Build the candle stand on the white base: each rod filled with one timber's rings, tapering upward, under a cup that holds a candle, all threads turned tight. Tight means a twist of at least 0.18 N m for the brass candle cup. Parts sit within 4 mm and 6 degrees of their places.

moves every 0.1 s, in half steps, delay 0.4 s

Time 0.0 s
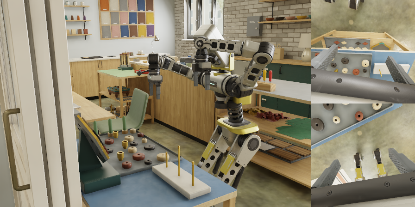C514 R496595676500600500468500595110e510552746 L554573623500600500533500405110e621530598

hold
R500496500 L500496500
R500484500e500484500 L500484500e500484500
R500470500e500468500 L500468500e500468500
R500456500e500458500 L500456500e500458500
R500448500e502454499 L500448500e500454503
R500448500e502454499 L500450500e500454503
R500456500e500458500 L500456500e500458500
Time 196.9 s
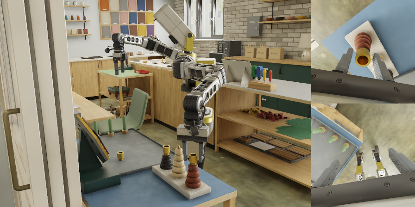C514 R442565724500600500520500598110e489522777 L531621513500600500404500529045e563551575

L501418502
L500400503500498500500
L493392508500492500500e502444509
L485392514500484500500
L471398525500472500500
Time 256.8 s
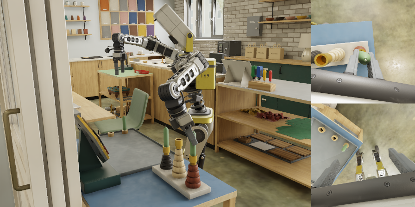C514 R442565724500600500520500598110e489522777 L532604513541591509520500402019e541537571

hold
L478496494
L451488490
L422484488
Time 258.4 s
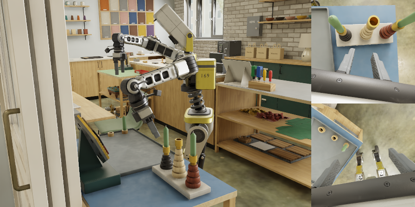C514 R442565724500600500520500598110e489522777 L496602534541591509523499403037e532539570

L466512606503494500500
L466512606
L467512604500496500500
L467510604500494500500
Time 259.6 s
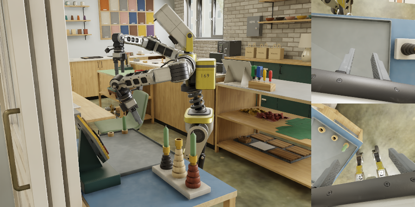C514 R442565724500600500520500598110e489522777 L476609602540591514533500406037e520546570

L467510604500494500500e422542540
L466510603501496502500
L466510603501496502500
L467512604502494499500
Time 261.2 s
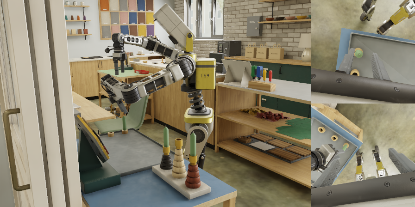C514 R442565724500600500520500598110e489522777 L450620688538590519544500410037e467577617

L500520500
L500540500e503508500
L500554500
L499560498
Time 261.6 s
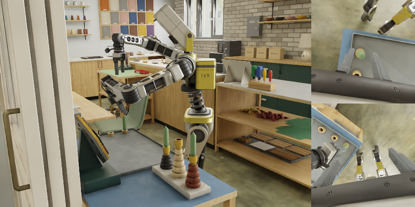C514 R442565724500600500520500598110e489522777 L450620688538591519544500410037e467577617

L500554500
L500542500
L500524500
hold
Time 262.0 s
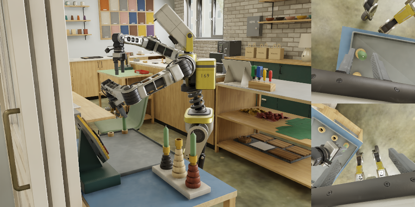C514 R442565724500600500520500598110e489522777 L450627688538591519545500410037e468579617

hold
L500500500500500500476
hold
hold
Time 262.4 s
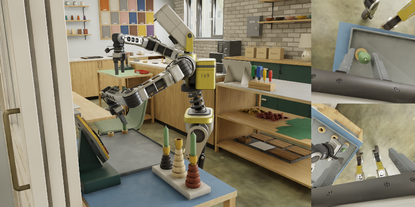C514 R442565724500600500520500598110e489522777 L450636688538591519544500410037e469583618

hold
L500500500500500500494
hold
hold
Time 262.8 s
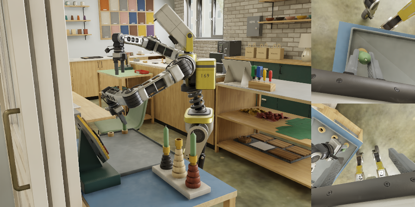C514 R442565724500600500520500598110e489522777 L450636688538591519544500410019e469583618

L500474500
L500450497
L506436482
L514434463
L524444433
L531458410
L535472399
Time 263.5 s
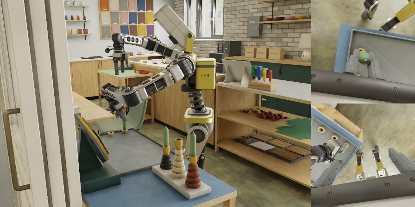C514 R442565724500600500520500598110e489522777 L450630687538591519544500410019e468581617

L537478398
L537478398
L535478399
L537478398
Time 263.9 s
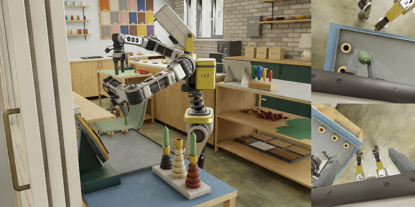C514 R442565724500600500520500598110e489522777 L455619672537591519545501411019e473575604

L537478398
L537478398
L534478397
L534478397
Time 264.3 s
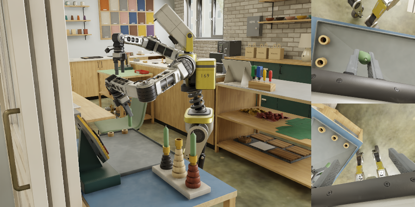C514 R442565724500600500520500598110e489522777 L463614649538591519545501410019e487569586

L535478399
L537478398
L535480396e575452489
L535480396e572464495
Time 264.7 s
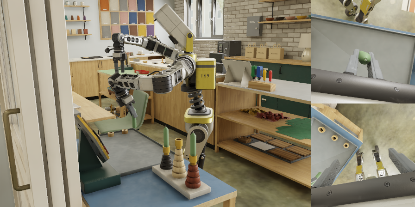C514 R442565724500600500520500598110e489522777 L471608624538591519545501410019e509554572

L535478399e561464500
L537478398e554466504
L537478398
L534478397
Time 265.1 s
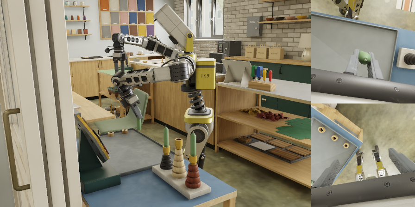C514 R442565724500600500520500598110e489523777 L479604602538591520545501411019e526543569

L534478397
L537478398
L537478398e513476507
L537480398e503474508
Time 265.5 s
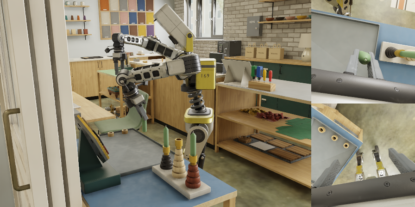C514 R442565724500600500520500598110e489522777 L485600582538591520545501411019e535538570

L535478399e492474506
L534478397e484486502
L535478399e476492501
L543482405e476494501
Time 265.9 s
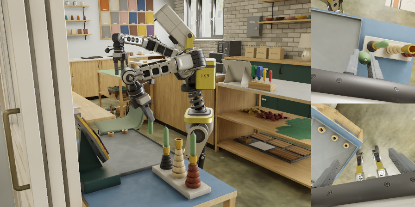C514 R442565724500600500520500598110e489523777 L493595560538590520545501411019e540533571

L554482420e490496503
L569486461
L579496504
L567508521
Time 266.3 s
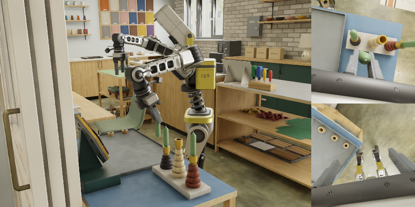C514 R442565724500600500520500598110e489523777 L501590538538590520545501411019e536530572

L544516521
L520514512
hold
hold
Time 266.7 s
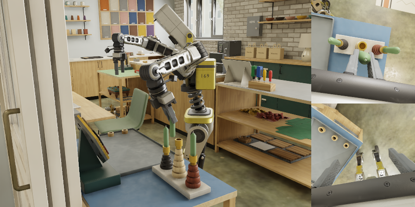C514 R442565724500600500520500598110e489523777 L516588532538591519544500410019e541527574

hold
hold
L499506498
L500510500
L500514500
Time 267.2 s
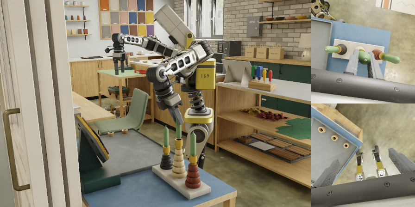C514 R442565724500600500520500598110e489523777 L520590534538591519544500410019e547525575

L500518500
L500520500
L500520500
L500520500
L500516500500500500515
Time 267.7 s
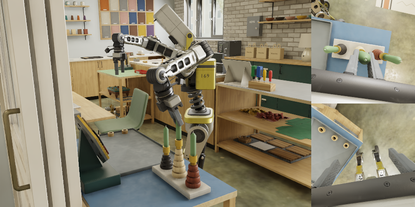C514 R442565724500600500520500598110e489523777 L520592534538591519544500410019e547525575

L500510500
hold
hold
hold
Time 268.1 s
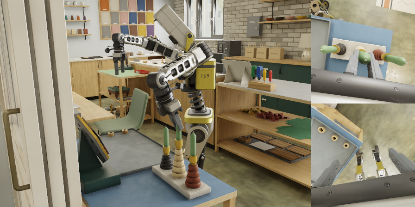C514 R442565724500600500520500598110e489523777 L520597534538591519544500410019e546527574

hold
hold
hold
hold
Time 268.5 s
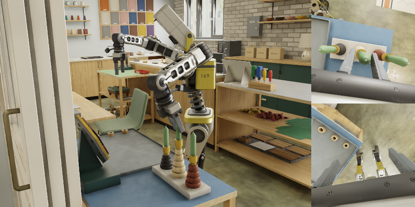C514 R442565724500600500520500598110e489523777 L520598534538590519544500410034e546527574

hold
hold
hold
L483494491
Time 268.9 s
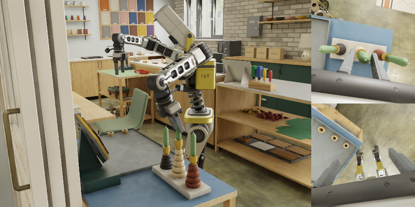C514 R442565724500600500520500598110e489523777 L520598534538591519544500410034e546527574

L461490480
L440486468
L429482464
L442482474
L469484486498500501540
L511488507498500501540
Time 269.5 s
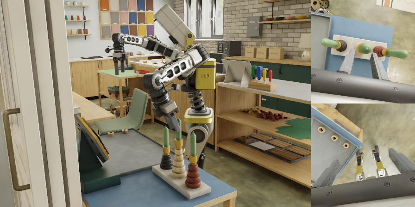C514 R442565724500600500520500598110e489523777 L512596530538591519545500410034e539531572

L547494527500500500540
L572498540500500500515
L584502549
L588504551
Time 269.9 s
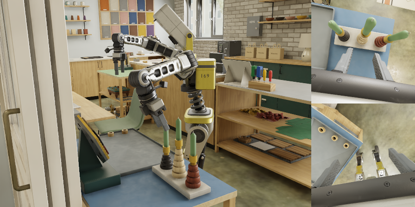C514 R442565724500600500520500598110e489523777 L506592527538591519545500410075e532534571

L588504551
L588504551
L583504547
L559502533
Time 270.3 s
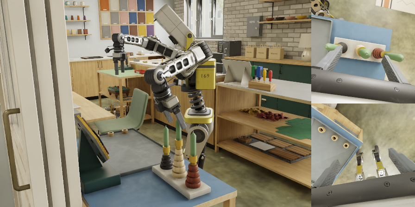C514 R442565724500600500520500598110e489523777 L523593537538591519544500410090e551524576

L531500517
L515500509
L513500507
L516500508
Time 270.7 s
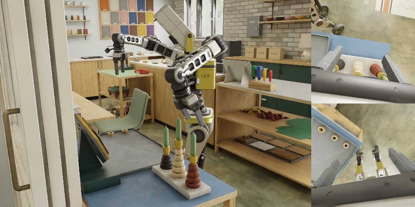C514 R442565724500600500520500598110e489523777 L539593545537591519545500410090e563520583

L517500509
L517502509
L514502512e494476512
L513502513503502500500e451430515
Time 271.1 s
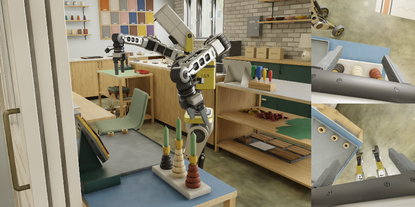C514 R442565724500600500520500598110e489523777 L542594548538591519545500410090e568519587

L513500510e405400518
L523500510500498500500e386406523
L531500514497498500500e390430525
L527498512e424458519
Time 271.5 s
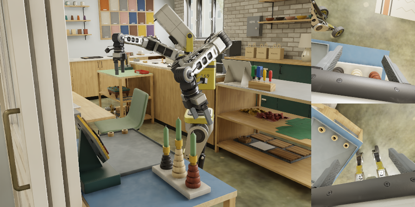C514 R442565724500600500520500598110e489523777 L546594550538591519544501410090e569516589

L512498506e466484509
L503500500
hold
hold
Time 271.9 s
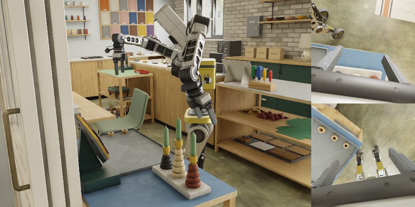C514 R442565724500600500520500598110e489523777 L551594553538590519545500410090e547498594

hold
L500500500
hold
hold
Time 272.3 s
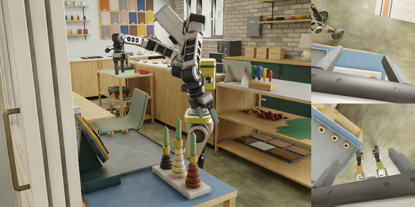C514 R442565724500600500520500598110e489523777 L552594553538591519544500410090e543496595

hold
hold
hold
hold
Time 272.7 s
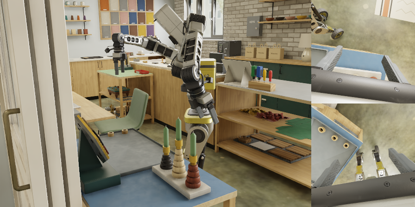C514 R442565724500600500520500598110e489523777 L552594553538591519544500410090e543496595

hold
hold
hold
hold
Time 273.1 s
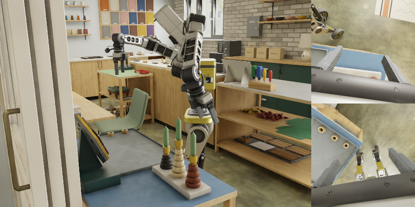C514 R442565724500600500520500598110e489523777 L552594553538591519544500410090e543496595

done
